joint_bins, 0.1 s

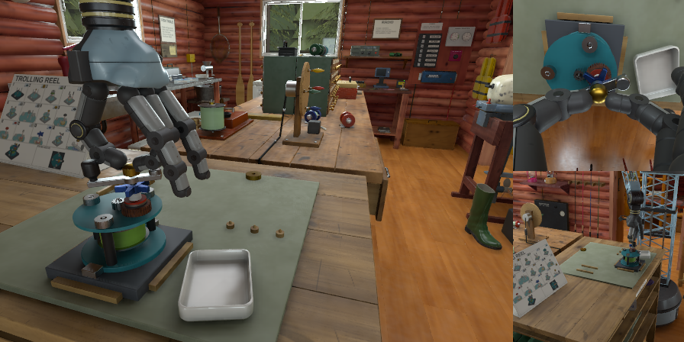R joints 21 75 36 81 -57 43 -139, 817 23 1073, 1 -1 -100, -100 5 -1, 14, tips 0 -19 159, 30 95 176, 0 18 160, -30 96 175. Torso joints 936. Camera 551 377 1223, 21 -91 -35, -97 -23 1

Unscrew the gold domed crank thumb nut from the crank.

128 128 128 128 128 128 128 0 128 123 131 128 128 128 128 134 131 128 128 128 128
